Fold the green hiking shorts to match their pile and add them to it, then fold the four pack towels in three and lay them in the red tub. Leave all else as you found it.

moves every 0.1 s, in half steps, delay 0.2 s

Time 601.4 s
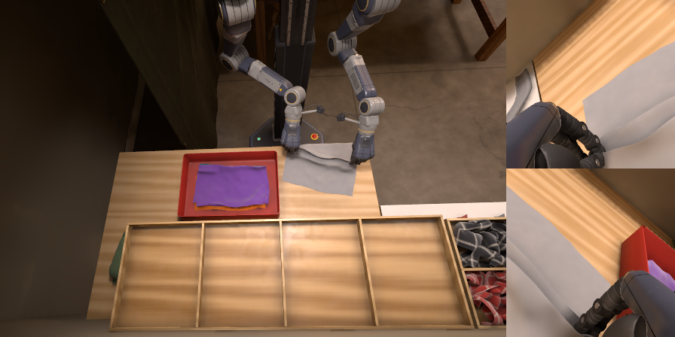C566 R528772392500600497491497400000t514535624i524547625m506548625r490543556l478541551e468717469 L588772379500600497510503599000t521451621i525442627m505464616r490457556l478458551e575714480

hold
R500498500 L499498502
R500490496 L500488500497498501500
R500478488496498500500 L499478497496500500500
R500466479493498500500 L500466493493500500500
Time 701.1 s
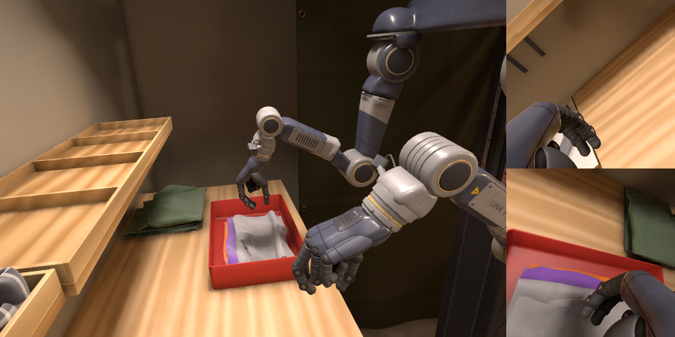C521 R499606451531594489411533532029t515525625i524569625m506569625r490540566l479539559e573585463 L524587349489599500599511500032t515477624i524430625m506430625r490459566l479461559e615586360

R485544462500486503500
R486546468500484503500
R490550473500486503500
R489552478500490503500
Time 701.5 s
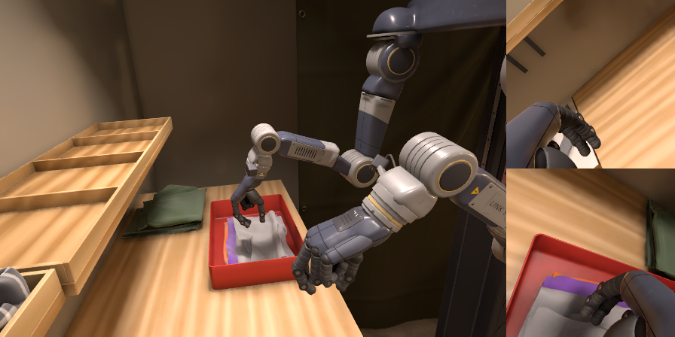C521 R495616442531595493408532521029t515525625i524569625m506569625r490540566l479539559e573586462 L524587349489599500599511500032t515477624i524430625m506430625r490459566l479461559e615586360

R491554481499492502500
R493556485499492502500
R497554490499492502500
R502548494500494500500
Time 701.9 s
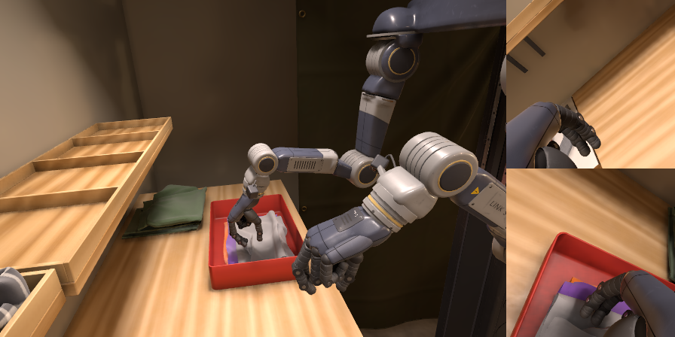C521 R492628438531595496406531514029t515525625i524569625m506569625r490540566l479539559e574586462 L524587349489599500599511500032t515477624i524430625m506430625r490459566l479461559e615586360

R505538496
R507528497
R507516500
R510508502
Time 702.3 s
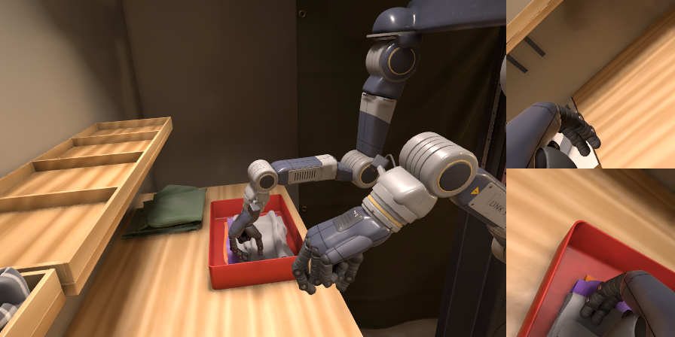C521 R493637437531595497406532511029t515525625i524569625m506569625r490540566l479539559e576586462 L524587349489599500599511500032t515477624i524430625m506430625r490459566l479461559e615586360

R513504502
R516504502
R517502500
R517500500
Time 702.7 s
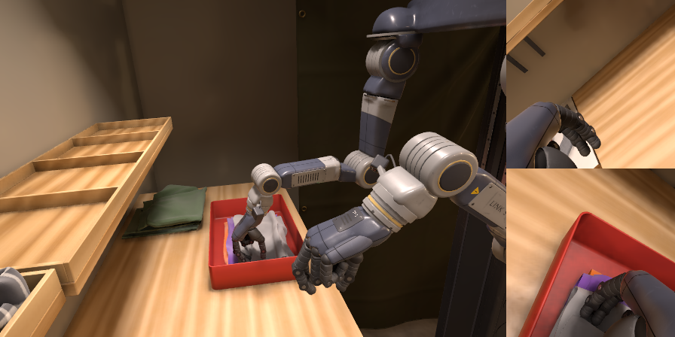C521 R495639437531595496406531512029t515525625i524569625m506569625r490540566l479539559e578587462 L524587349489599500599511500032t515477624i524430625m506430625r490459566l479461559e615586360

R516500499
R511500498
hold
R504500501
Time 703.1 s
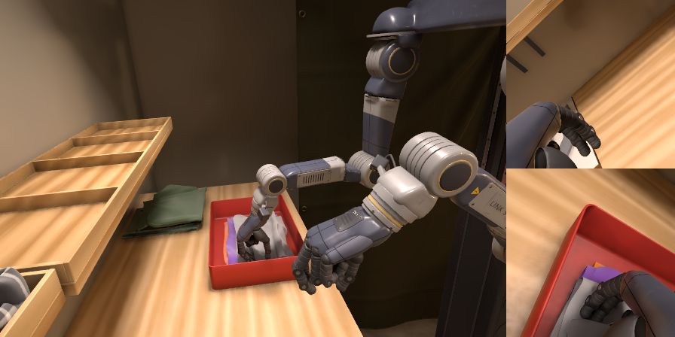C521 R498639437531595497406531512029t515525625i524569625m506569625r490540566l479539559e581587462 L524587349489599500599511500032t515477624i524430625m506430625r490459566l479461559e615586360

hold
R502498501
hold
Rt500505500i500495500m500496500
R500500500t500506500
R499502502t500506500i500494500m500495500
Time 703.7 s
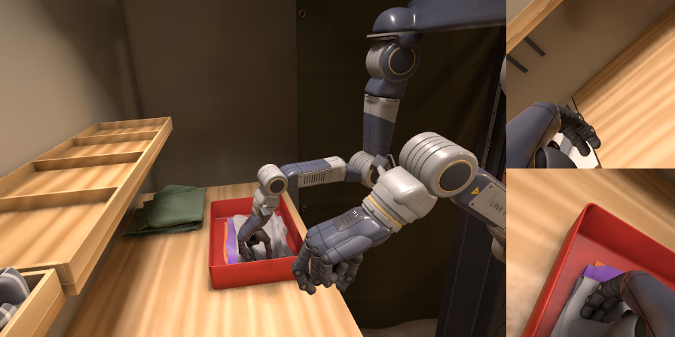C521 R498639437531595497406531512029t515525625i524569625m506569625r490540566l479539559e581587462 L524587349489599500599511500032t515477624i524430625m506430625r490459566l479461559e615586360

R497502500t500505500i500494500m500495500
R497500500t500505500i500494500m500495500
R497500500t499505500i500494500m500495500
R497502500t499505500i500494500m500495500
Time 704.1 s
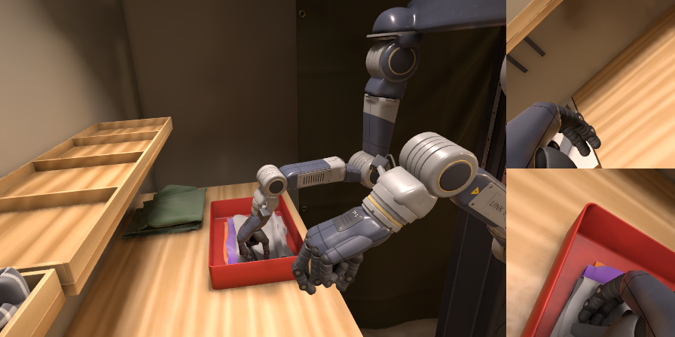C521 R498640437531595497406531512015t516532625i524561626m506563625r490540566l479539559e580587462 L524587349489599500599511500032t515477624i524430625m506430625r490459566l479461559e615586360

R499502502t500505500i500494500m500495500
R499502502t500505500i499494500m500495500
R499502502t500506500i499494499m500495500
R497502500t500506500i500493499m500494500
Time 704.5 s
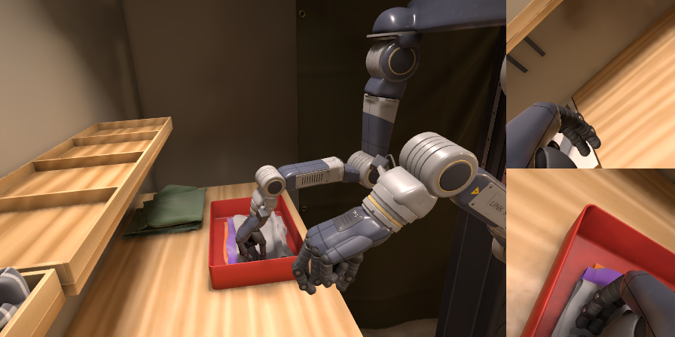C521 R497640437531595496406531512003t515538625i524554626m506557625r490540566l479539559e580587462 L524587349489599500599511500032t515477624i524430625m506430625r490459566l479461559e615586360

R497502500t500507500m500494500
R499502502t500507499m500494499
Rt501511496i498495498m500494497
Rt503530488i495488495m498484492r500500498l500501498
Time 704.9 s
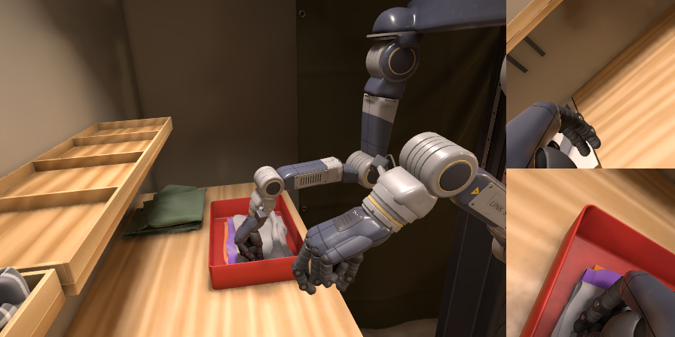C521 R496641437531595497406531512000t515540626i525548625m507553627r490540566l479539559e579587462 L524587349489599500599511500032t515477624i524430625m506430625r490459566l479461559e615586360

Rt505545476i492482490m497478486r500500497l501500497
Rt507549471i492481489m496476484l501501497
Rr500500497l501501498
Rr500500497l501500498
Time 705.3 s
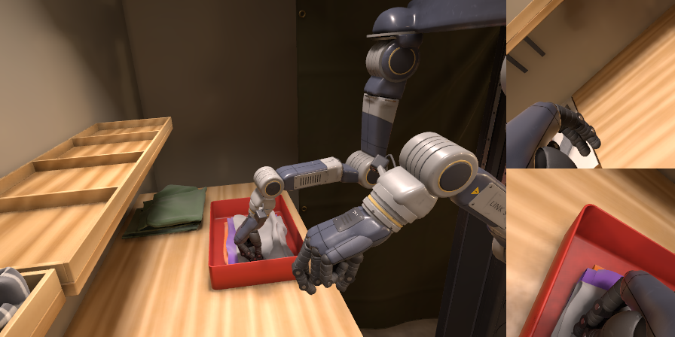C521 R496641438531595496406531512000t515542626i524545624m507552627r490540564l479539557e579587462 L524587349489599500599511500032t515477624i524430625m506430625r490459566l479461559e615586360

Rl500500498
Rr500500497l500500498
Rl500500498
R500498500r500501497l500501498
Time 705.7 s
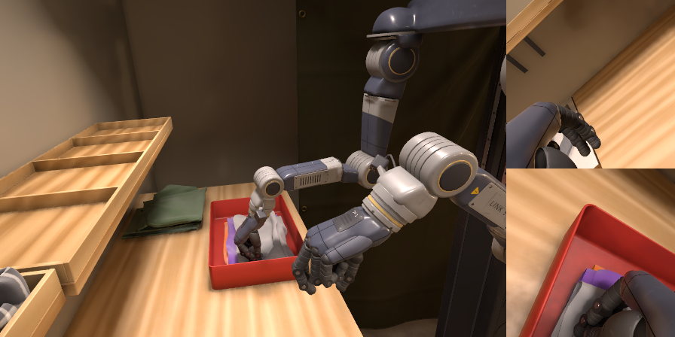C521 R496641438531595497406531512000t514543625i523545624m506552626r490540560l479540554e579587462 L524587349489599500599511500032t515477624i524430625m506430625r490459566l479461559e615586360

R500494500500498503500l500501498
R503490500501498506500
R504486501500500507500r499501499l500501499
R503484500500500507500
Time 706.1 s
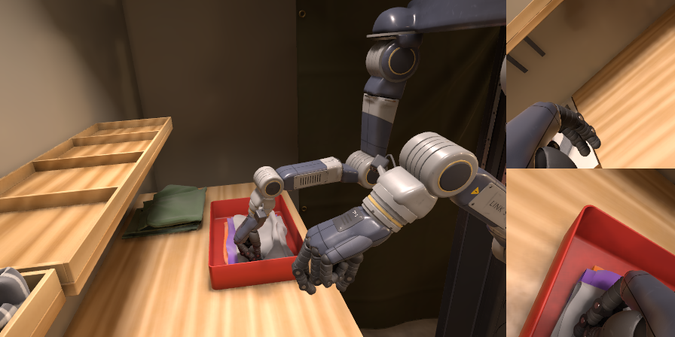C521 R496640437530595497405530511000t514543625i523545624m506552626r491541557l479541552e580587462 L524587349489599500599511500032t515477624i524430625m506430625r490459566l479461559e615586360

R503482500501500508500r499501499
R503484500501500508500r500501499
R503484500500500510500r500502499
R503484500500500510500
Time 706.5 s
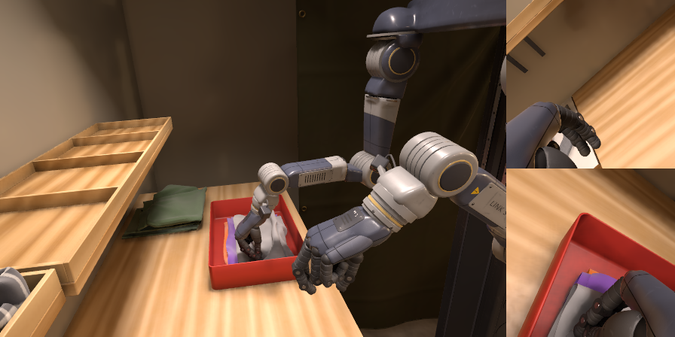C521 R496637437524597498404524511000t514543625i523545624m506552626r490542556l478542551e583587462 L524587349489599500599511500032t515477624i524430625m506430625r490459566l479461559e615586360

R506486499502500511500
R506486499502500511500
R504488501501500508500
R503490500500500507500
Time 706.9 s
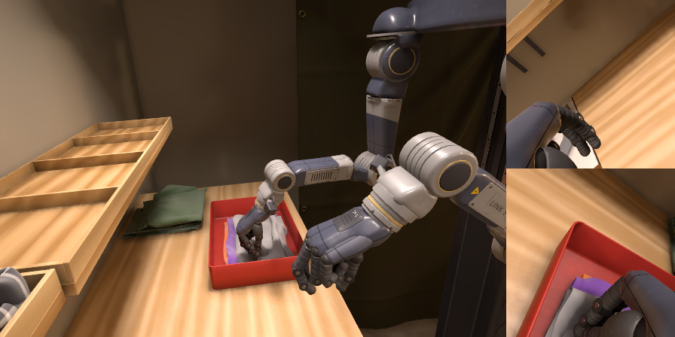C521 R496634437516599498402516511000t514543625i523545624m506552626r490543556l478542551e587588463 L524587349489599500599511500032t515477624i524430625m506430625r490459566l479461559e615586360

R504492501501500506500
R504494501501500506500
hold
hold
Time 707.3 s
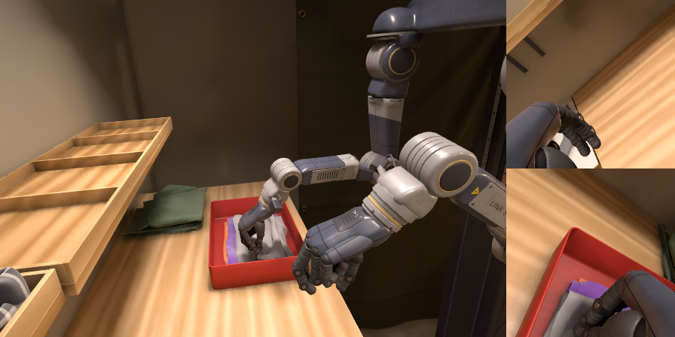C521 R496632437511599499401511512000t514544625i524545624m506552626r490543556l478542551e590588463 L524587349489599500599511500032t515477624i524430625m506430625r490459566l479461559e615586360

hold
hold
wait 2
R503498500502500504500
R503498500501500508500
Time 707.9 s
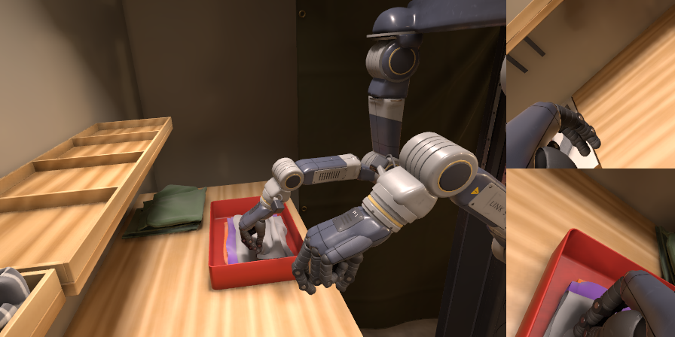C521 R496632437510599499401510512000t514544625i524545624m506552626r490543556l478542551e590588463 L524587349489599500599511500032t515477624i524430625m506430625r490459566l479461559e615586360

R501498498501500513500
R500498500502500518500
R501498498502500521500
R501498498502500521500
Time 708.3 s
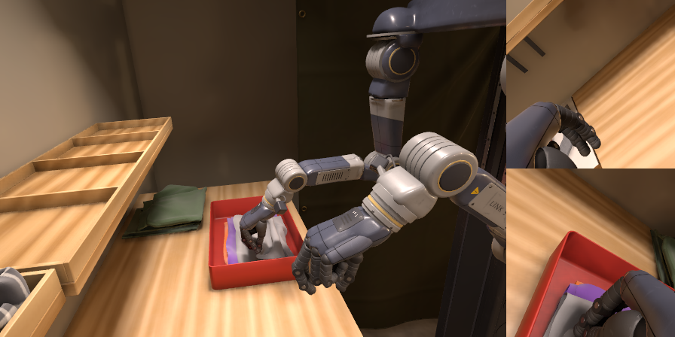C521 R496631437503600500401503512000t514544625i524545624m506552626r490543556l478542551e595587463 L524587349489599500599511500032t515477624i524430625m506430625r490459566l479461559e615586360

R500498500504500522500
R500500500504500522500
R500500497502500521500
R501500498502500521500
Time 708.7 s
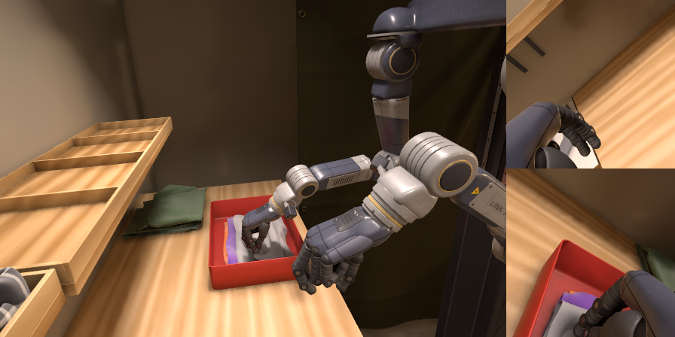C521 R495631437486599502402486512000t514544625i524545624m506552626r490543556l478542551e601587464 L524587349489599500599511500032t515477624i524430625m506430625r490459566l479461559e615587360

R501498498502500521500
R501498498503500520500
R500500500501500516500
R500500500500500510500
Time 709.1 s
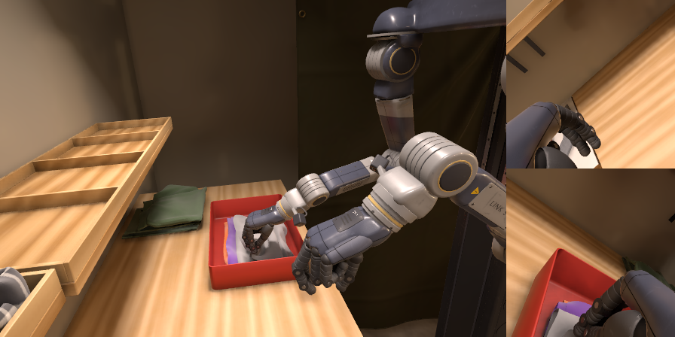C521 R494631436471596504405471511000t514544625i524546624m506552626r490543556l478542551e606586464 L524587349489599500599511500032t515477624i524430625m506430625r490459566l479461559e615587360

R502500501501500506500
hold
hold
hold
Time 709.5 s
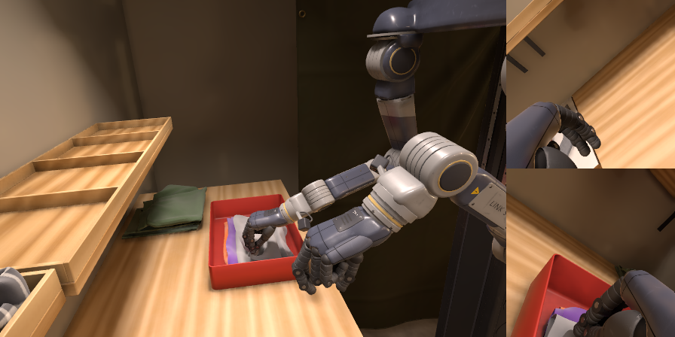C521 R494631436465593504407464511000t514544625i524546624m506552626r490543556l478542551e608586464 L524587349489599500599511500032t515477624i524430625m506430625r490459566l479461559e615587360

hold
R501498496
R500500490
R502504487
R504508488
R506510492
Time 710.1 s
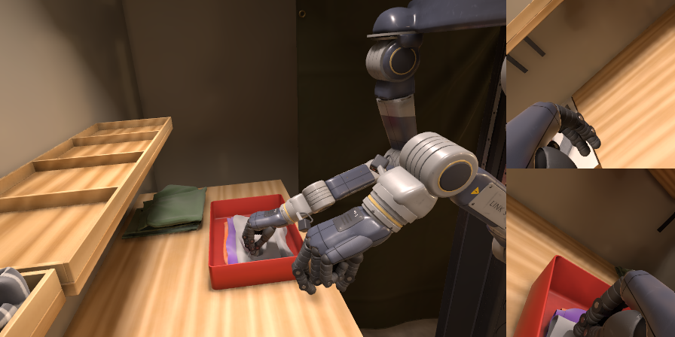C521 R494631435465593504407464511000t514544625i524546624m506552626r490543556l478542551e607586465 L524587349489599500599511500032t515477624i524430625m506430625r490459566l479461559e615587360

R508510499
R512510504
R514510508500500497500
R515508510499500494500
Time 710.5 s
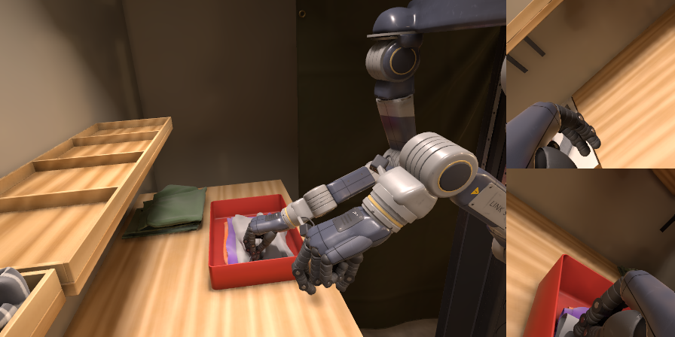C521 R495634433465593504407464511000t514544625i524546624m506552626r490543556l478542551e607586465 L524587349489599500599511500032t515477624i524430625m506430625r490459566l479461559e615587360

R515504513499500494500
R517506514499500494500
R517508514500500493500
R516508512499500492500e513496492
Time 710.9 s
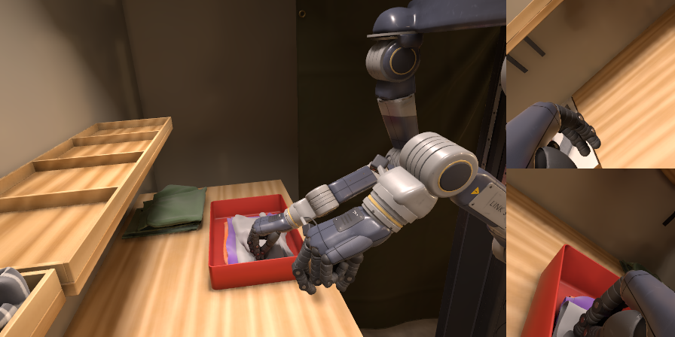C521 R498635436468595504406468511000t514544625i524546624m506552626r490543556l478542551e610585465 L524587349489599500599511500032t515477624i524430625m506430625r490459566l479461559e615587360

R517508510499500492500
R515508510500500490500
R513508509499500492500
R508504506
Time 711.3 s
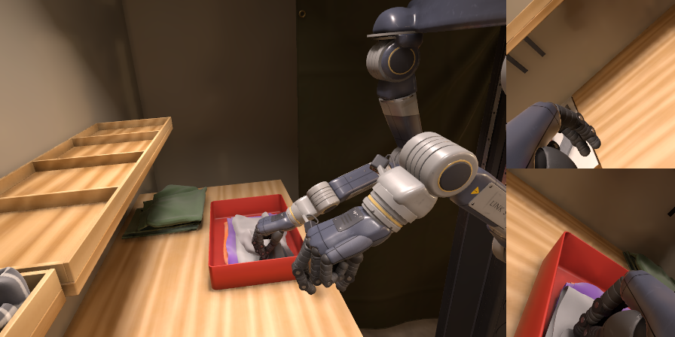C521 R502638438475597503404474512000t514545625i524546624m506552626r490543556l478542551e612584464 L524587349489599500599511500032t515477624i524430625m506430625r490459566l479461559e615586360

R504500501501498498500
hold
R502500501500500500500
hold
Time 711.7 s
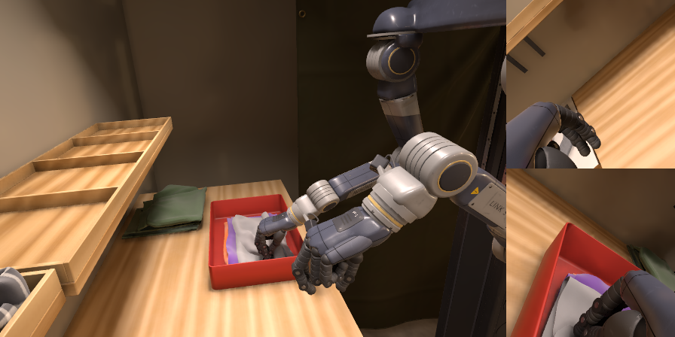C521 R503638439478597503403478511000t514545625i524546624m506552626r490543556l478542551e613584464 L524587349489599500599511500032t515477624i524430625m506430625r490459566l479461559e615586360

hold
R506500502500500497500
R510500502500500493500
R512500501500500490500
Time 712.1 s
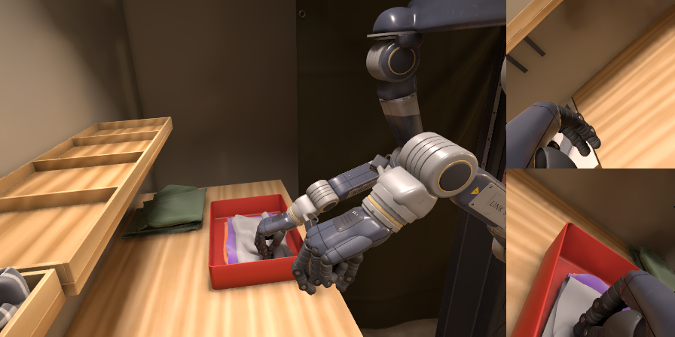C521 R503639439478598503403478511000t514545625i524546624m506552626r490543556l478542551e613584464 L524587349489599500599511500032t515477624i524430625m506430625r490459566l479461559e615586360

R512498501499500492500
hold
hold
hold
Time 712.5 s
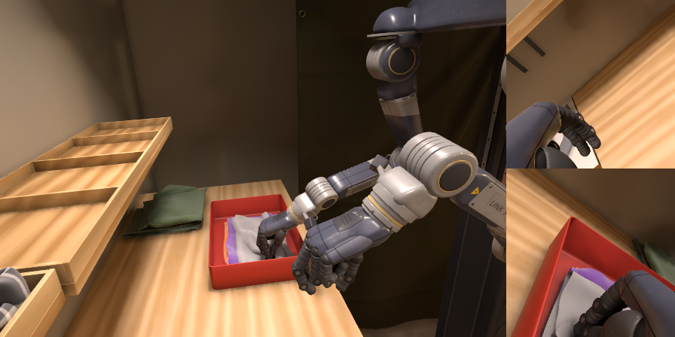C521 R505639440484599502402484512000t515545625i524546624m506552626r490543556l478542551e613584464 L524587349489599500599511500032t515477624i524430625m506430625r490459566l479461559e615586360

hold
Rt506542476i493483491m498478486
Rt504522489i497495497m499490493r500498504l500499501
Rt501495498i501512502m500506498r500496505l501498505
Rt501485500i500517501m500513499r500498509l501498508
Rt500481500i501514501m501513500
Ri499509500r500501503
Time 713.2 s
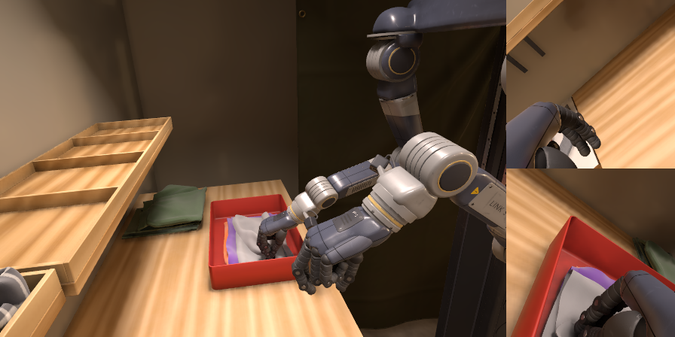C521 R505639440484599502402484512000t516544624i524553626m506555625r490540560l479540554e613584464 L524587349489599500599511500032t515477624i524430625m506430625r490459566l479461559e615586360

Rt499494500m500503500r500500502
Rt499500500m500499500
Rt500501500
Rm500499500
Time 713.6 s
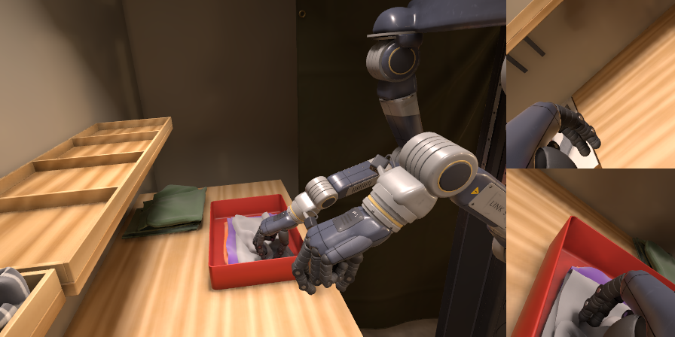C521 R505639440484599502402484511023t515527624i523565626m506566625r490540566l479539559e613584464 L524587349489599500599511500032t515477624i524430625m506430625r490459566l479461559e615586360

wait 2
R502492501500500497500
R502484501500500493500
R500478503500500490500
R500474503498500489500
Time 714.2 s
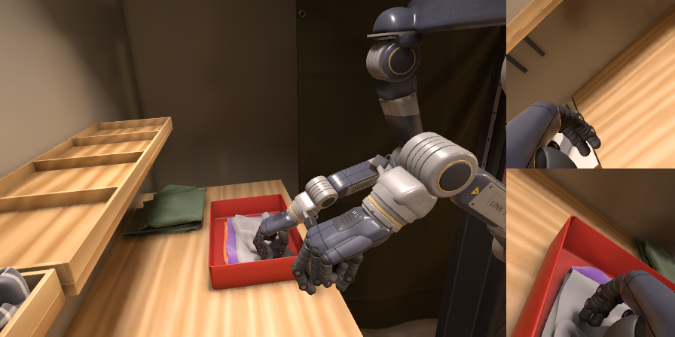C521 R505638440486599502402486512022t515528624i523565626m506565625r490540566l479539559e612585464 L524587349489599500599511500032t515477624i524430625m506430625r490459566l479461559e615586360

R499474502498500486500
R499474502496500485500
R498474503498500486500
R495476504499500484500
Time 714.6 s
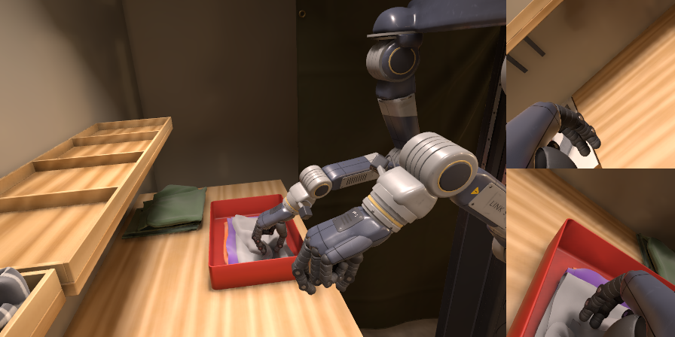C521 R505633440496600501401495512022t515528624i523565626m506565625r490540566l479539559e607586464 L524587349489599500599511500032t515477624i524430625m506430625r490459566l479461559e615586360

R493476503499500484500
R492478504499500484500
R492482504498500486500
R492486504498500486500
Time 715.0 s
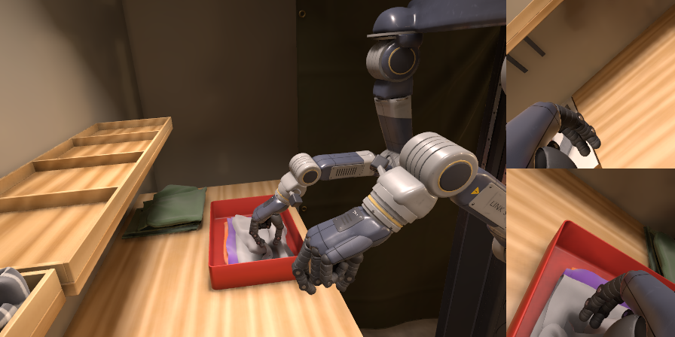C521 R504627441507600499401507512022t515528624i523565626m506565625r490540566l479539559e599587463 L524587349489599500599511500032t515477624i524430625m506430625r490459566l479461559e615586360

R494488505498500489500
R495492504500500493500
R497496500500500497500
hold
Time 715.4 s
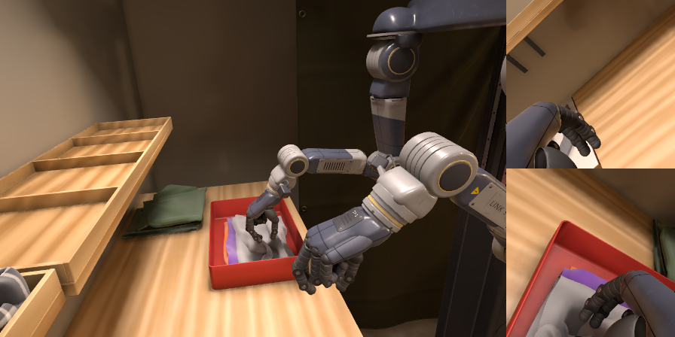C521 R503625442516599498402516512022t515528624i523565626m506565625r490540566l479539559e592587463 L524587349489599500599511500032t515477624i524430625m506430625r490459566l479461559e615586360

hold
Ri501501500
Rt515505500i502513501m500505502r500500501
Rt539524492i503537498m500529505r500498514l500499506
Rt549542477i503560484m500561496r497523546l496507529
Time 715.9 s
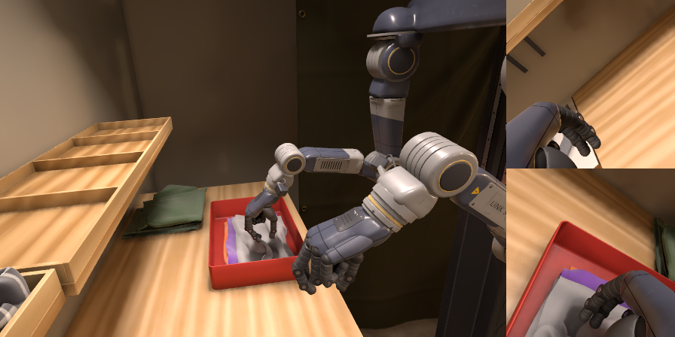C521 R502624442517599498402517512023t516528624i524566626m506565625r490540566l479539559e592587463 L525587349489599500599511500032t515477624i524430625m506430625r490459566l479461559e615586360

Rt534555462i501557476m498571481r493575547l487539544
Rt502556456i500537477m498556472r493604512l479576522
Rt488537471i500517485l485574495
Rt490515488i499504496m499506494r500526487l494538487
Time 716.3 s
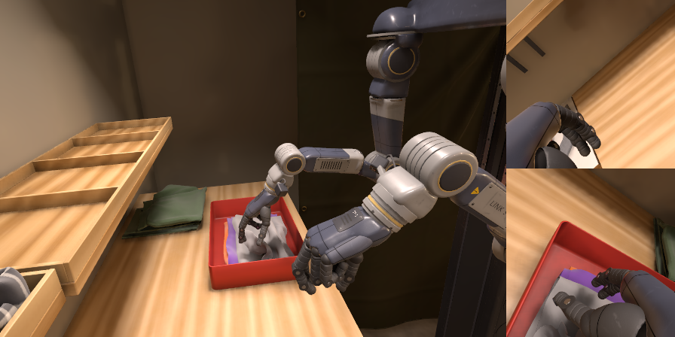C521 R502624442517599498402517512041t570577595i527631609m506635618r485587621l469560601e592587463 L524587349489599500599511500032t515477624i524430625m506430625r490459566l479461559e615586360

Rt500498502i497494507m499491508r500501498l499511492
Rt498486510i491462525m499454522r501475515l500495504
Rt489473513i491430527m500411504r503433511l506464514
Rt477461508i495422514m502409465r506409477l515429497
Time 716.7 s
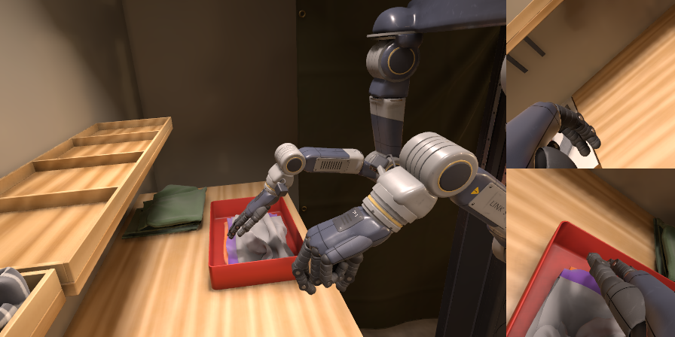C521 R502624442517599498402517512025t560600577i525636605m504644611r483636605l459618590e592587463 L524587349489599500599511500032t515477624i524430625m506430625r490459566l479461559e615586360

Rt468456495i499449501m503444449r506431452l517432468
Rt476471493i500479497r503472454l506461460
Rt486484495i500496499l505491475
Rt493495497i500497499r500500492l503499493
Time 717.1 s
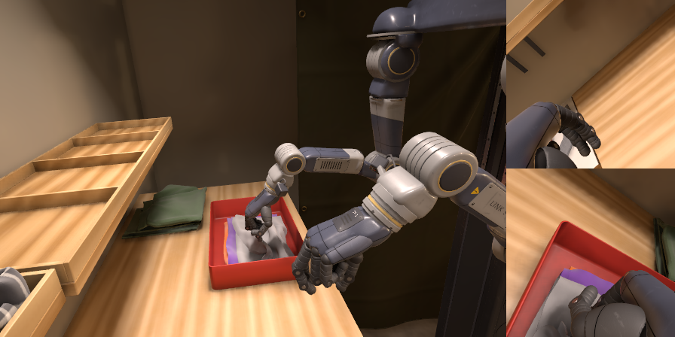C521 R502624442517599498402517512000t532555585i517552626m506544581r489541580l473541578e592587463 L524587349489599500599511500032t515477624i524430625m506430625r490459566l479461559e615586360

R502500501t498497500i500497499m500500499l501500495
R498508503500496500500t498498499i500497499
R491518506500492503500i500498500
R489526505501490506500
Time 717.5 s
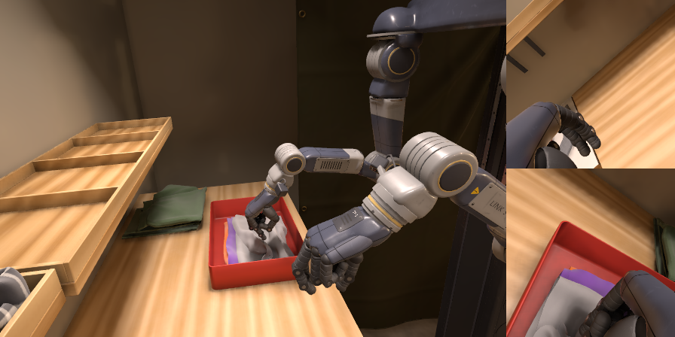C521 R502625442517599498402517511000t523545582i517549625m506544575r490540566l477538561e592587463 L524587349489599500599511500032t515477624i524430625m506430625r490459566l479461559e615586360

R494534505501488506500
R498538506
R503540502499498502500
R507534500
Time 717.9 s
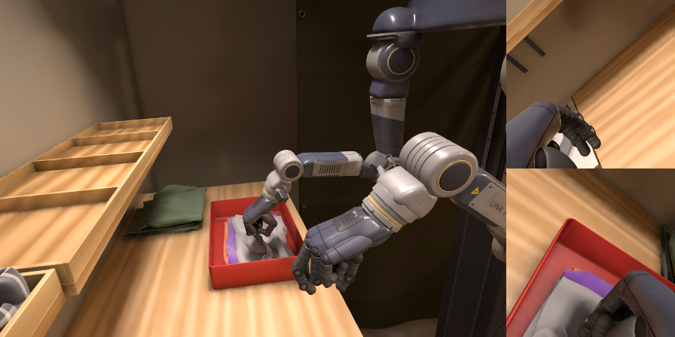C521 R500631443514599500401514503000t521544580i517547624m506544574r490540566l477539560e594587463 L524587349489599500599511500032t515477624i524430625m506430625r490459566l479461559e615586360

R509524501
R509512501
R512506501
R513504502
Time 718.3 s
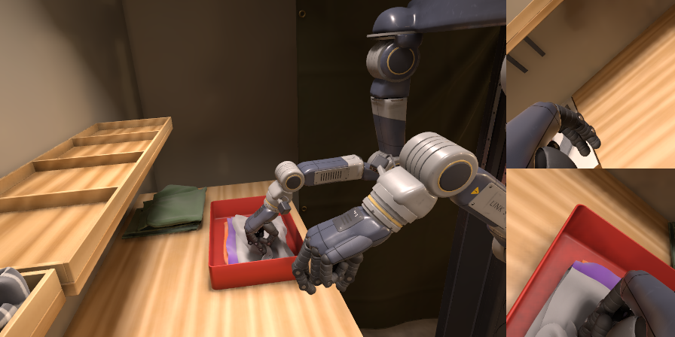C521 R501638443514599500401514503000t521544580i517547624m506544574r490540566l477539560e596587463 L524587349489599500599511500032t515477624i524430625m506430625r490459566l479461559e615586360

R513506502
R513506502
R512508501
R509508501
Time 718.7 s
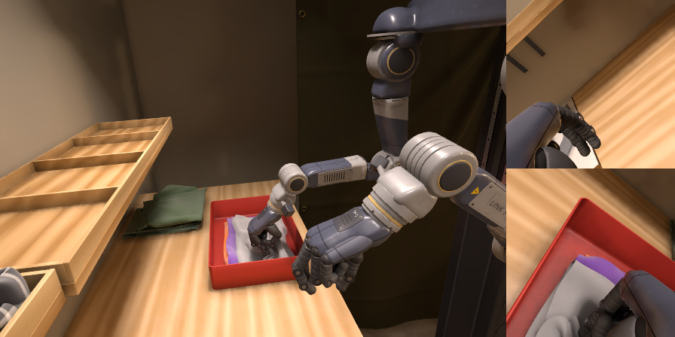C521 R503640443514599500401514503000t521544580i517547624m506544574r490540566l477539560e599587463 L524587349489599500599511500032t515477624i524430625m506430625r490459566l479461559e615586360

R507508500
hold
hold
hold
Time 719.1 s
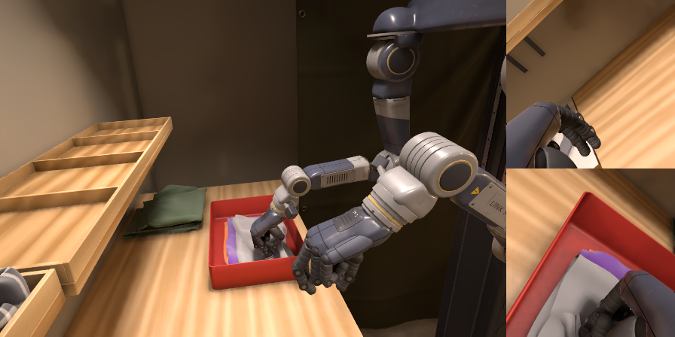C521 R505641443514599500401514503000t521544580i517547624m506544574r490540566l477539560e600587463 L524587349489599500599511500032t515477624i524430625m506430625r490459566l479461559e615586360

Ri500502501
R499502502
R496504502
R496504499
R497502498
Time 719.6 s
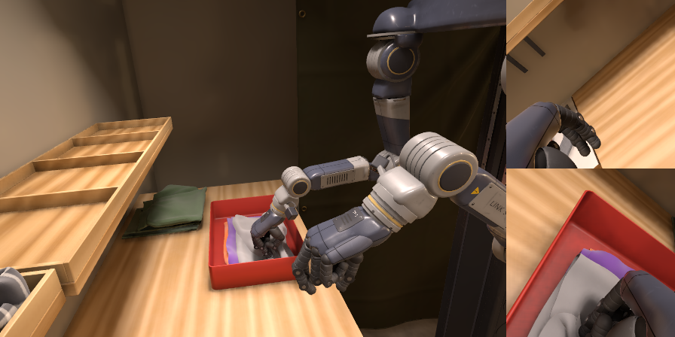C521 R505642444514599500401514503000t521544581i517548625m506544574r490540566l477539560e599587463 L524587349489599500599511500032t515477624i524430625m506430625r490459566l479461559e615586360

R493500495
R489498495i499501500
R487500494
R486500492
